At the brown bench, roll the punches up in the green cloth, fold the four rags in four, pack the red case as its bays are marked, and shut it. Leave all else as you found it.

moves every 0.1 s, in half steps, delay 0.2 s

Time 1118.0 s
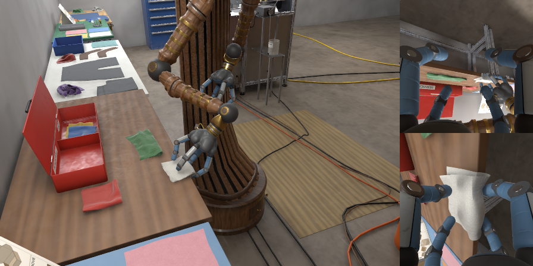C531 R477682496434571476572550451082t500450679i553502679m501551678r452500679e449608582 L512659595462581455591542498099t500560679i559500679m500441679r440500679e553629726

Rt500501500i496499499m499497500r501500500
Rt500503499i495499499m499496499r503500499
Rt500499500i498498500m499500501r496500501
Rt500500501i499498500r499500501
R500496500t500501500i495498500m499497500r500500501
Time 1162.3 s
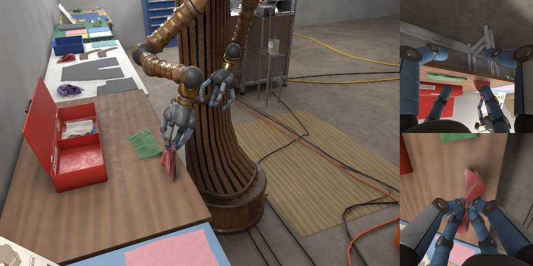C531 R466655494468594488587524457004t500488680i512504681m501512682r489497680e432592589 L512659595462581455591542498099t500560679i559500679m500441679r440500679e553629726

R476456502507500481500
R477456500508500479500
R477456500508502479500
R480460501507502481500
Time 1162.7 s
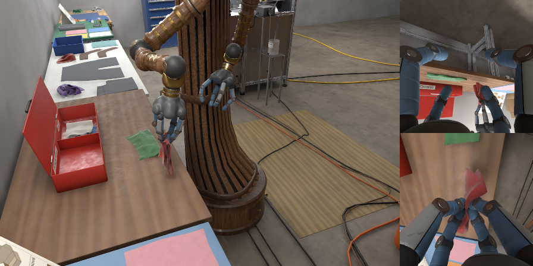C531 R461646493483598494590513458004t500489680i512504681m501513682r489497680e430589591 L512659595462581455591542498099t500560679i559500679m500441679r440500679e553629726

R489476500504500489500
hold
R502498501
hold
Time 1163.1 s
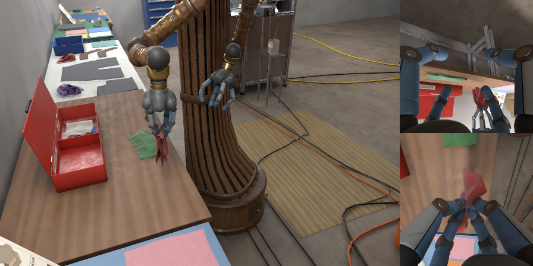C531 R458640493494600498591505458004t500489680i512504681m501513682r489497680e428586592 L512659595462581455591542498099t500560679i559500679m500441679r440500679e553629726

hold
hold
hold
hold
